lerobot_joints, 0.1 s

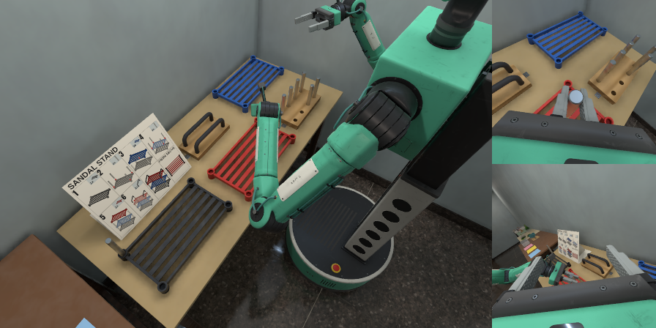R joints 19 28 -3 132 -103 64 -4, 517 -140 500, 50 86 -15, 82 -52 -24, 110. L joints 20 38 -43 121 -143 54 7, 529 83 226, 52 -58 -63, -74 -67 0, 19. Torso joints 719. Base. Camera 9 816 1074, 37 -44 -82, -77 -64 0
{"right_j1.pos": 18.7, "right_j2.pos": 28.4, "right_j3.pos": -2.5, "right_j4.pos": 132.1, "right_j5.pos": -102.9, "right_j6.pos": 63.8, "right_j7.pos": -3.8, "right_grip.pos": 100, "left_j1.pos": 19.6, "left_j2.pos": 38.2, "left_j3.pos": -43.3, "left_j4.pos": 121.1, "left_j5.pos": -143.4, "left_j6.pos": 53.7, "left_j7.pos": 7.5, "left_grip.pos": 17, "t1.pos": 718.8, "forward.pos": 0.0, "left.pos": 0.0, "turn_left.pos": 0.0}

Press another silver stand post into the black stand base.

{"right_j1.pos": 18.7, "right_j2.pos": 28.4, "right_j3.pos": -2.5, "right_j4.pos": 132.1, "right_j5.pos": -103.0, "right_j6.pos": 63.8, "right_j7.pos": -3.8, "right_grip.pos": 100, "left_j1.pos": 16.0, "left_j2.pos": 42.5, "left_j3.pos": -38.6, "left_j4.pos": 122.3, "left_j5.pos": -145.7, "left_j6.pos": 52.4, "left_j7.pos": 12.5, "left_grip.pos": 0, "t1.pos": 718.5, "forward.pos": 0.0, "left.pos": 0.0, "turn_left.pos": 0.0}
